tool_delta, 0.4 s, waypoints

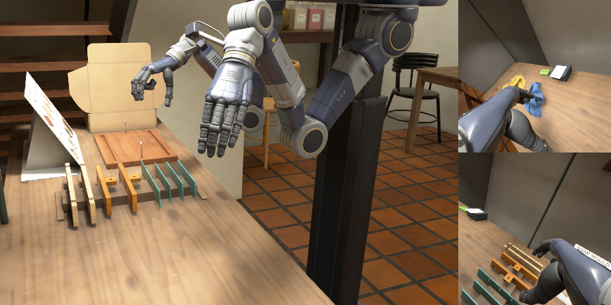R -210 301 1274, -10 92 -39, -79 -31 -53, 76, tips 15 0 124, 24 90 125, 6 94 125, -10 40 67, -21 39 59. L -24 257 793, -15 99 4, 18 -2 98, 96, tips 15 12 123, 21 -106 124, 4 -106 125, -13 -107 122, -28 -104 102. Base. Camera 1328, 1 34 94, 100 -3 0

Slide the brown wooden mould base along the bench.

R448507504479479544463t500520500i500480500m500480500r500500500l499500500 L500500500 B500500500
